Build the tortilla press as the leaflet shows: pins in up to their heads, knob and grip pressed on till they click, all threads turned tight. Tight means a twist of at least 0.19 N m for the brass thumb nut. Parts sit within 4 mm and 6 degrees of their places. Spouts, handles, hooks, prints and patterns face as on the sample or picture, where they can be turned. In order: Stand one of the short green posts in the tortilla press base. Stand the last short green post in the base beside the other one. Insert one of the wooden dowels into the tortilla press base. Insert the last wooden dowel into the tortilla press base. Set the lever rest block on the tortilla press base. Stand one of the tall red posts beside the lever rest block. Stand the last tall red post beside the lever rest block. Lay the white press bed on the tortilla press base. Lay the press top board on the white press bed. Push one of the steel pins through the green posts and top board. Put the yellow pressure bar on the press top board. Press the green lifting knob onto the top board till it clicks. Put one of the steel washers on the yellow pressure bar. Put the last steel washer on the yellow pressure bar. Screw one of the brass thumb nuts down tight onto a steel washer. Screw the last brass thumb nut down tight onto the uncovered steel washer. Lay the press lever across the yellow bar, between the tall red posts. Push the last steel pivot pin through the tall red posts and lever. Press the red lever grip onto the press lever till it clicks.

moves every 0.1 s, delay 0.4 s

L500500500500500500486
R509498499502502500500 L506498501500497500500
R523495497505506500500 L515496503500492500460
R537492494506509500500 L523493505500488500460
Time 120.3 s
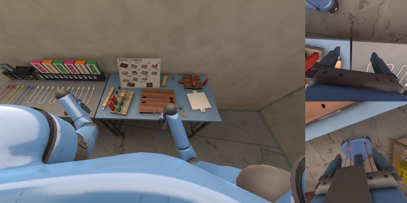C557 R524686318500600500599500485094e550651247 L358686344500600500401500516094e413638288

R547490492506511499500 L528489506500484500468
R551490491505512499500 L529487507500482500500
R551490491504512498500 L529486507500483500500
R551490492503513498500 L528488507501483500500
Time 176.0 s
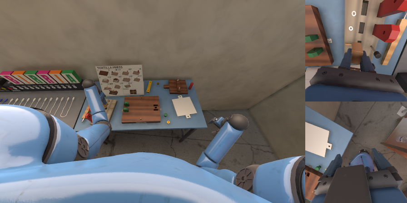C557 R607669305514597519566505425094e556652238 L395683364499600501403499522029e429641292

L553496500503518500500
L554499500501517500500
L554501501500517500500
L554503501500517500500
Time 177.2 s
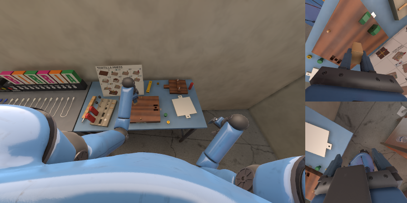C557 R607669305514597519566505425094e556652238 L465676364501600509448493585029e453646285

L549515502499517500500
L538519502500515499500
L525520502501511499500
L512512501501506499500
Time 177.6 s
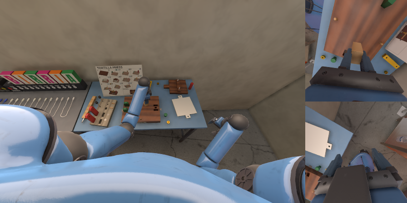C557 R607669305514597519566505425094e556652238 L488680364500600501473499596029e462642291

hold
L499500500
hold
hold
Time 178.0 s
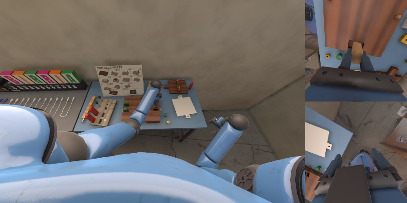C557 R607669305514597519566505425094e556652238 L505688365500600500495500600029e469639295

L499502500
L499504500500500501500
L499505500
L500505500
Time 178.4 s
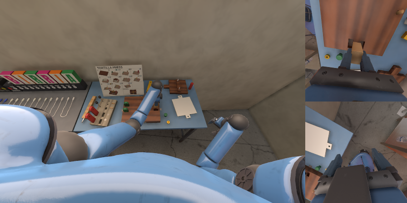C557 R607669305514597519566505425094e556652238 L506689365500600500497500600029e470639295

L500505500
L500505499
L499506500
L499508500
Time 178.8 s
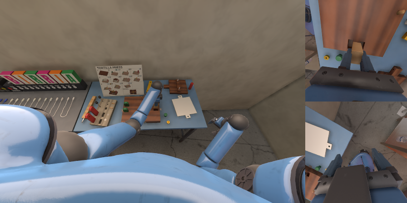C557 R607669305514597519566505425094e556652238 L506691365499600500497500600029e469639295

L499509500
L499511500
L499512500
L499513500
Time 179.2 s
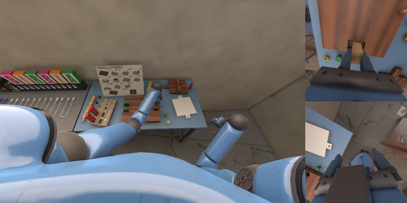C557 R607669305514597519566505425094e556652239 L506692366499600500497500600029e469639295

L499513500
L499513500
L499513500
L499514500
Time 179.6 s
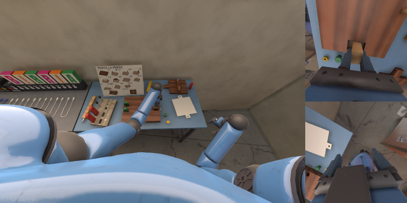C557 R607669305514597520566505425094e556652239 L506694366500600500497500600029e470639295

L499516500
L499519500
L499521500
L501502503
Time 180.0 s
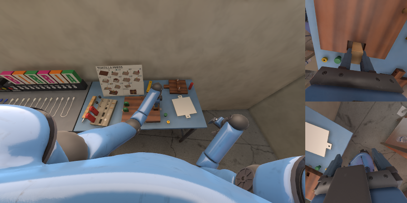C557 R607669305514597520566505425094e556652239 L506696366500600500497500600029e470639296

hold
L501502503500500500500
hold
hold
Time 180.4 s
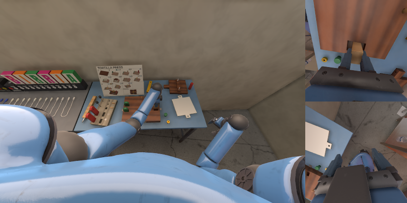C557 R607669305514597520566505425094e556652240 L507696367500600500497500600029e470638297

hold
hold
L501501503501500499511
hold
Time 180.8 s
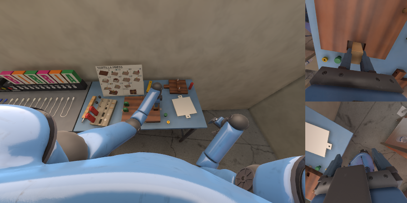C557 R607669305514597519566505425094e556652239 L506695366499600499497501600029e470638296

hold
L501501502501500500500
hold
hold
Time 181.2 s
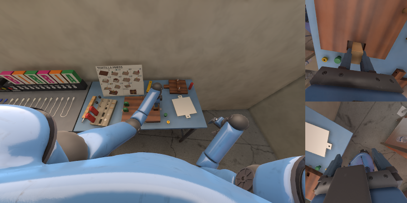C557 R607669305514597519566505425094e556652239 L506696366499600499497501600029e470638296

L500498501
L500491500
L499483499
L500479500
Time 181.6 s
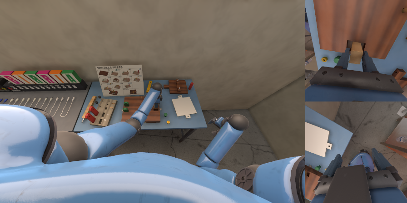C557 R607669305514597519566505425094e556652238 L506696366499600499497501600040e470638296

L497477500500500500508
L484474498500501500500
L469473496
L457478495502501499500
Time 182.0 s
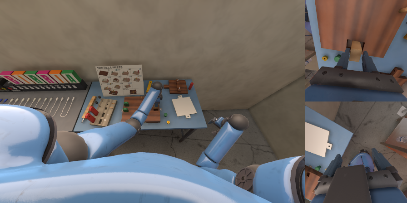C557 R607669305514597519566505425094e556652238 L506692366500600500497500600040e470638295

L450484495505502498500
L446488494506502498500
L446490494506502499500
L446492495506502501500
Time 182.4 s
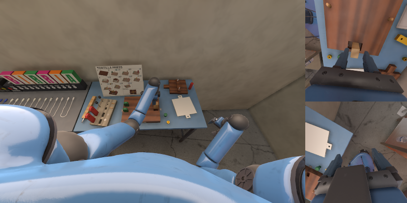C557 R607669304514597519566505425094e556652238 L499681365500600500498500600048e466640294

L447494495505502502500
L447495495505501502500
L445495495505501502500
L445495494504502503500
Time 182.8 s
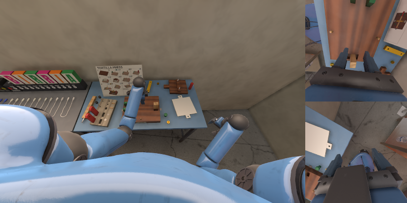C557 R607669305514597519566505425094e556652238 L477674363503600509501491600048e456645286

L445495494503502504500
L445496494501501504500
L446497494500501503500
L446497494499501503500
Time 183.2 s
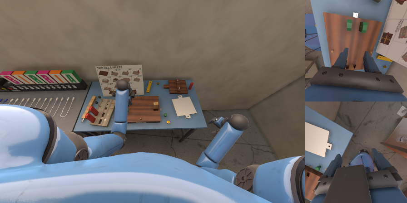C557 R607669305514597519566505425094e556652238 L452672361501599517503483598048e448648279

L445498494499501504500
L445498493498502504500
L445499492497502503500
L445500493496501502500
